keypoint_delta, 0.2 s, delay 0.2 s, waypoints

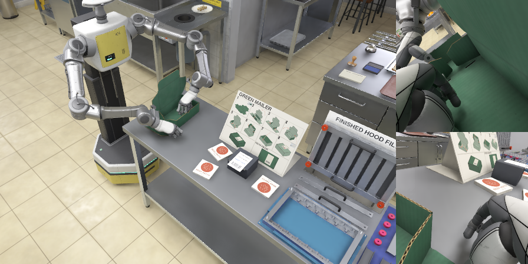R -142 1237 1320, 25 90 36, 91 -10 -39, 29, tips 15 20 120, 16 82 123, 7 47 80, -11 43 71. L -91 1227 1499, -6 100 -5, 64 8 76, 38, tips 13 -10 126, 16 -81 124, 7 -47 80, -11 -43 71. Base. Camera 1245, 0 68 73, 100 1 0

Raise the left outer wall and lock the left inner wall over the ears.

R500507499496501502504500498t500499502i500499501m500500500r500501501 L487429470476501492482497512t502490496i499500500m500500501r500500500 B500500500
